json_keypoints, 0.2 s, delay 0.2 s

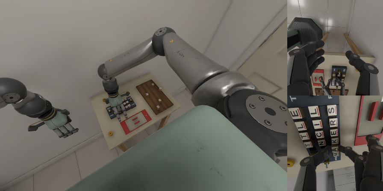R 484 -59 849, -14 8 -99, -99 0 14, 10, tips 0 -15 144, 23 79 145, 0 13 146, -23 78 145. L 472 200 948, 0 0 -100, 100 0 0, 52, tips 0 35 145, 23 -34 147, 0 -34 147, -23 -34 147. Base. Head -31 56. Camera 117 -37 1501, 48 -29 -83, -52 -85 0
{"right": {"points": [501.5, -68.7, 966.9, 499.5, -59.3, 846.4, 469.4, -59.4, 850.7], "thumb": [0.0, -15.3, 144.1], "index": [23.0, 78.6, 145.1], "middle": [0.0, 12.8, 145.9], "ring": [-23.0, 78.5, 145.0]}, "left": {"points": [472.0, 199.9, 1068.4, 507.4, 199.8, 948.3, 435.7, 200.1, 948.6], "thumb": [0.0, 35.4, 145.0], "index": [23.0, -34.1, 146.5], "middle": [0.0, -34.1, 146.5], "ring": [-23.0, -34.1, 146.5]}, "base": [0.0, 0.0, 0.000], "head": [-0.548, 0.972]}

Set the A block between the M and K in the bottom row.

{"right": {"points": [488.3, -56.2, 965.7, 491.0, -55.8, 845.4, 471.0, -55.7, 846.6], "thumb": [0.0, -4.1, 139.2], "index": [23.0, 78.2, 145.2], "middle": [0.0, -5.1, 137.8], "ring": [-23.0, 78.1, 145.2]}, "left": {"points": [471.9, 200.6, 1068.3, 507.1, 200.5, 948.2, 435.7, 200.8, 948.4], "thumb": [0.0, 34.7, 145.2], "index": [23.0, -34.2, 146.5], "middle": [0.0, -34.2, 146.5], "ring": [-23.0, -34.2, 146.5]}, "base": [0.0, 0.1, 0.000]}
